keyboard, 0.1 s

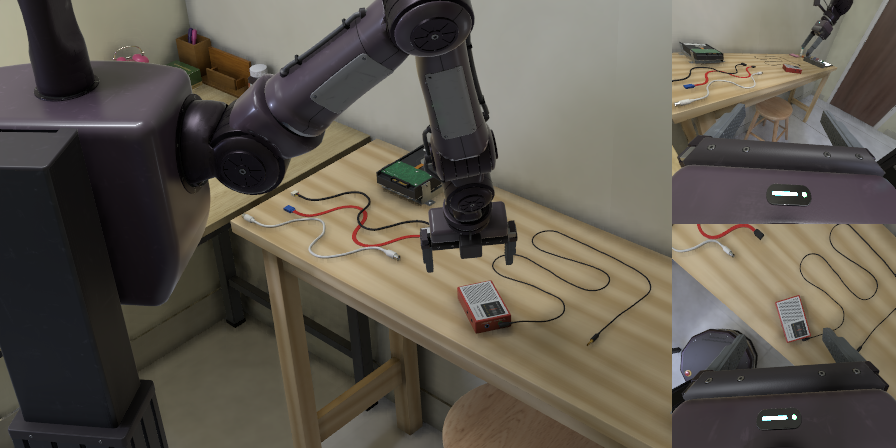R 109 995 1411, 3 91 41, 100 -3 -1, 110. L -398 1035 1590, 97 17 -17, -15 -15 -98, 110. Camera 1879, -5 54 84, 100 10 0

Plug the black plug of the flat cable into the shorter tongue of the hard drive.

L> d1 f1
